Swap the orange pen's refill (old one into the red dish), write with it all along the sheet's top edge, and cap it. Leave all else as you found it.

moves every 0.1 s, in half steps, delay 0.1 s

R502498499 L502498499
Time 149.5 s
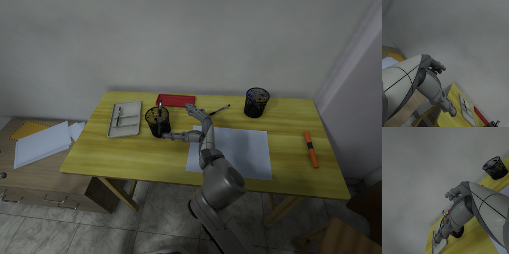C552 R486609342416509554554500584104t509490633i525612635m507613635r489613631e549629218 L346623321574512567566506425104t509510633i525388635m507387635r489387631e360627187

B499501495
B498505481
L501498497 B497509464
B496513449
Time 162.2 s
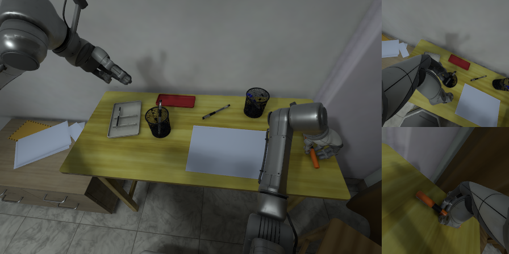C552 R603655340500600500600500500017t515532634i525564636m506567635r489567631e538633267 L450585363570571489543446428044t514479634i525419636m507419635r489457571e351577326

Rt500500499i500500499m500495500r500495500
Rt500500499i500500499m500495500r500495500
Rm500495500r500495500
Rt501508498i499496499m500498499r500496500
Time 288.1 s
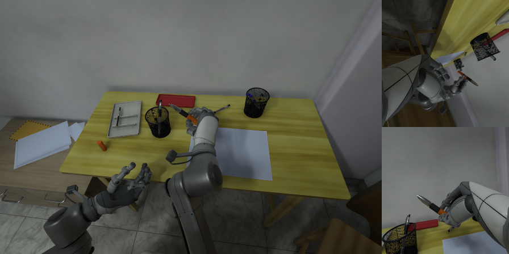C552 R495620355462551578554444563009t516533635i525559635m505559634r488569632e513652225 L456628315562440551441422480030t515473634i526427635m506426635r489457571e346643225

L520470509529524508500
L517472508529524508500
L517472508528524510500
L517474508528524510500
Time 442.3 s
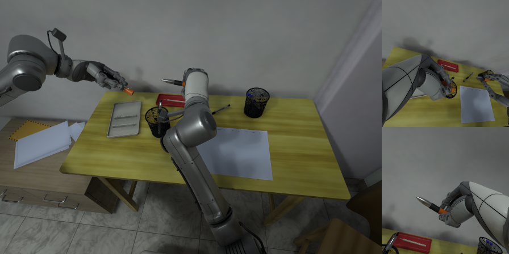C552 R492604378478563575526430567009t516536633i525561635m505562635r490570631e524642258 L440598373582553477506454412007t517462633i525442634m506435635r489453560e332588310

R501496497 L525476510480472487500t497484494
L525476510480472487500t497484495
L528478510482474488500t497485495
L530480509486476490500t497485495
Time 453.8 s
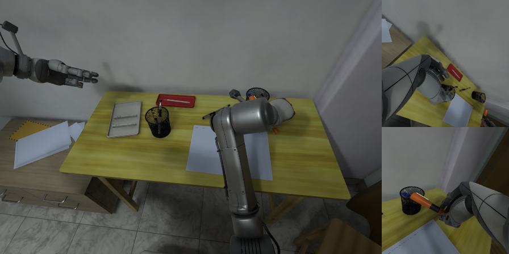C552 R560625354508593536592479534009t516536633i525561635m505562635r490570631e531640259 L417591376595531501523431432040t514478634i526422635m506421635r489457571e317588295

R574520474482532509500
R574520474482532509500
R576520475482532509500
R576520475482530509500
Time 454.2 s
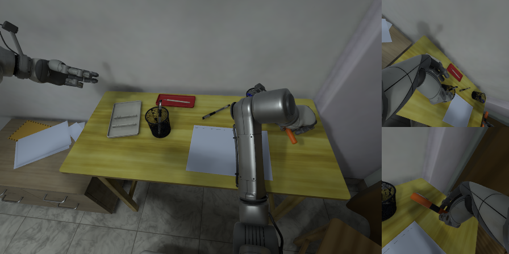C552 R576630348507597522599490513009t516536633i525561635m505562635r490570631e532637265 L417591376595531501523431432040t514478634i526422635m506421635r489457571e317588295

R574520474482530509500
R571522473482530509500
R561528477485526507500
R549534483489520505500e524484508
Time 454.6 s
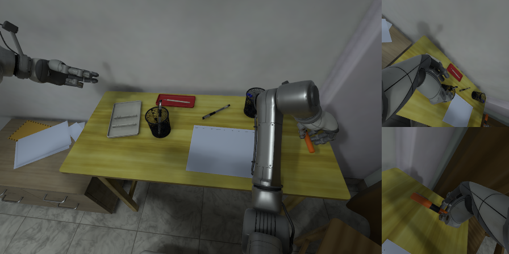C552 R592636342503600507600498491009t516536633i525561635m505562635r490570631e538631271 L417591376595531501523431432040t514478634i526422635m506421635r489457571e317588295

R532542487492512503500
R515548493496506500500
R505550497
R501544497
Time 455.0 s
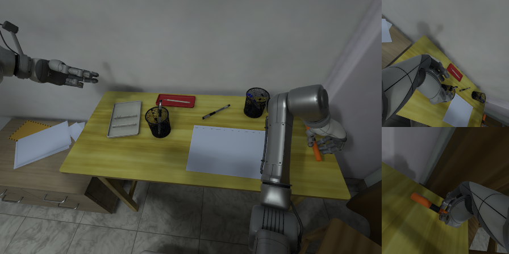C552 R600645339500600500598500481009t516536633i525561635m505562635r490570631e541630271 L417591376595531501523431432040t514478634i526422635m506421635r489457571e317588295

R499532498
R499518498
R499508498
hold
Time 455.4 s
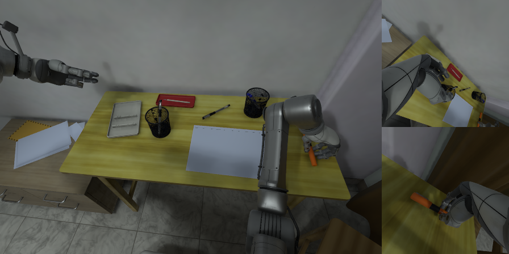C552 R600652339501600500598499481009t516536633i525561635m505562635r490570631e539632269 L417591376595531501523431432040t514478634i526422635m506421635r489457571e317588295

hold
hold
R502500499
R502504499
R501506497
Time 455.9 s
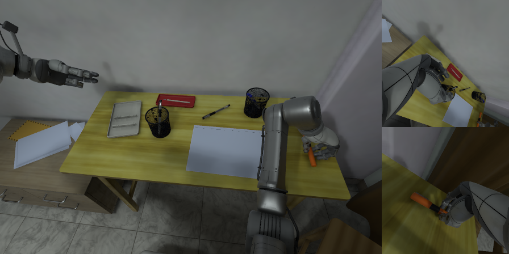C552 R600653340501600500598499481009t516536633i525561635m505562635r490570631e539632269 L417591376595531501523431432040t514478634i526422635m506421635r489457571e317588295

R501506497
R499506498
R499508498
R501508497
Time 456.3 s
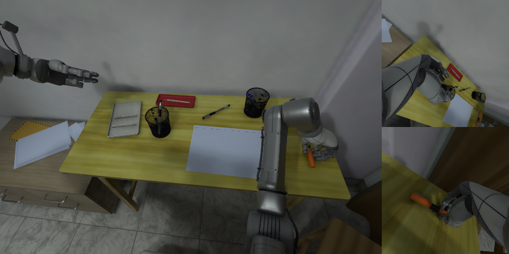C552 R599655339501600500598499481009t516536633i525561635m505562635r490570631e539632268 L417591376595531501523431432040t514478634i526422635m506421635r489457571e317588295

R501508497
R501510497
R502498499
hold
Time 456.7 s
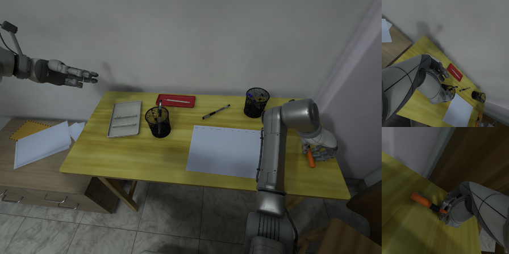C552 R599655339501600500598499481009t516536633i525561635m505562635r490570631e539632268 L416591376595531501523431432040t514478634i526422635m506421635r489457571e317588295

hold
hold
hold
hold
Rt505523491i498488495m500492496
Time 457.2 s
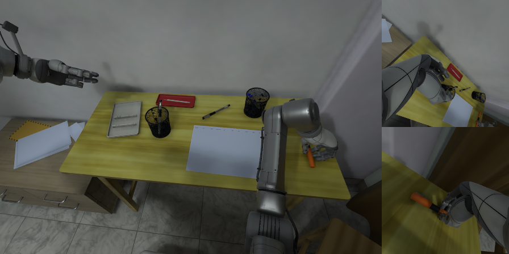C552 R600655340501600500598499481009t516536633i525561635m505562635r490570631e539632268 L417591376595531501523431432040t514478634i526422635m506421635r489457571e317588295

R501498497t500502500i500499500m500499500
Rt500499500i500501500m500501500r500501500
hold
R499498498t500500499i500501499m500501499r500502500
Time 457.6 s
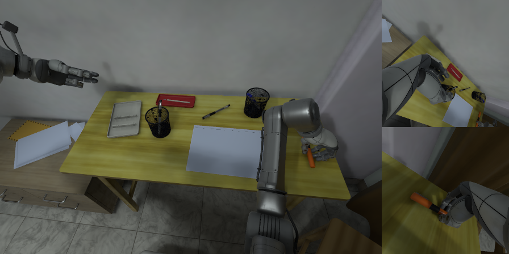C552 R600655339501600500598499481013t516534634i526563636m505564636r490571631e539632268 L417591376595531501523431432040t514478634i526422635m506421635r489457571e317588295

Ri500501500m500501500r500502500
Rt500497500i500504500m500504500r500505500
Rt499493500i499509500m500508500r500508500
R501492497t498491501i499511500m501510500r499511501
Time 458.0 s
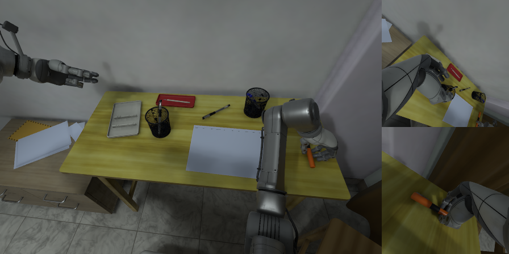C552 R600655339501600500598499481018t516532633i526566635m505567635r490575631e539632268 L417591376595531501523431432040t514478634i526422635m506421635r489457571e317588295

R501484497t499491500i500511500m501510500r499511501
R502470499t499496500i500507500r499506500
R502458499502500499500r500501500
R499446498505500497500
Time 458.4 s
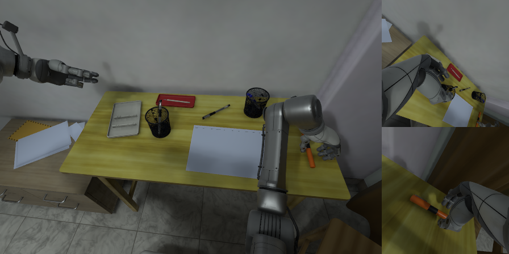C552 R600651339501600500598499481039t514523634i525578635m506578635r489587631e539632269 L417591376595531501523431432040t514478634i526422635m506421635r489457571e317588295

R498436497510500494500r500498500
R497430495514500489500r500497500
R498428494517500486500r500497500
R498434494517500486500r500497500
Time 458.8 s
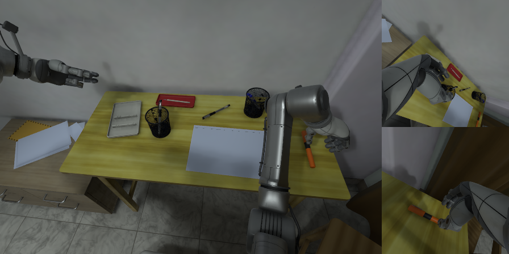C552 R599637339507599509598495481039t514523634i525579635m506578635r489584631e540631269 L417591376595531501523431432040t514478634i526422635m506421635r489457571e317588295

R498442497515500490500r500497500e508498497
R499458498512500492500r500497500
R501474497507500496500
hold
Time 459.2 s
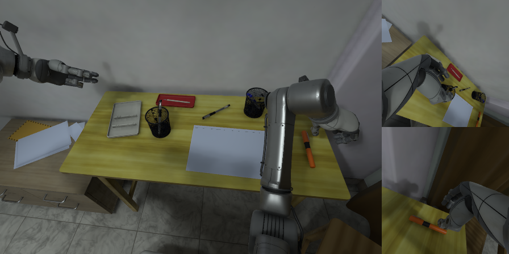C552 R599626339514597519597490480039t514523634i525579635m506578635r489580631e541631269 L417591376595531501523431432040t514478634i526422635m506421635r489457571e317588295

R501496497
hold
hold
hold
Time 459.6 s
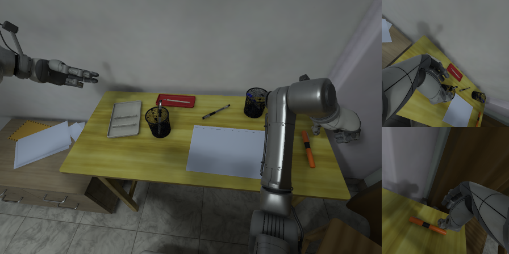C552 R600625339514597519597489480039t514523634i525579635m506578635r489580631e541631269 L417591376595531501523431432040t514478634i526422635m506421635r489457571e317588295

hold
hold
hold
hold
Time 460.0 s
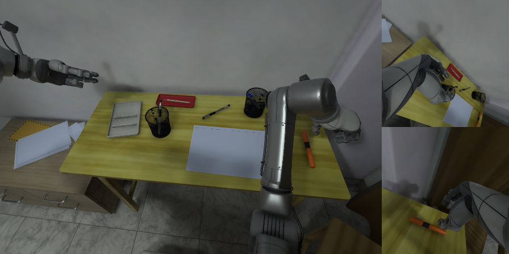C552 R600625339514597519597489480039t514523634i525579635m506578635r489580631e541631269 L417591376595531501523431432040t514478634i526422635m506421635r489457571e317588295

done
